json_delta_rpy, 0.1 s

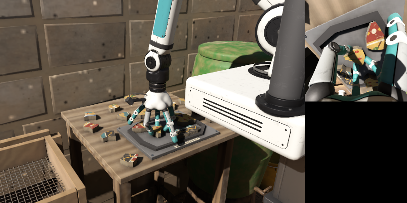R 417 110 36, 0 0 -100, 28 -96 0, 45, tips 0 -30 146, 102 -33 138, 18 25 147, -18 25 146, -102 -33 138. Base. Camera -282 618 488, 76 -53 -37, -57 -82 1

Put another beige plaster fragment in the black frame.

{"arm": {"position": {"x": -0.1, "y": -0.2, "z": -0.3}, "thumb": {"thumb_x": 0.0, "thumb_y": -2.1, "thumb_z": 0.1}, "middle": {"middle_x": 1.0, "middle_y": 2.0, "middle_z": 0.0}, "ring": {"ring_x": -1.8, "ring_y": 1.9, "ring_z": 0.6}}}
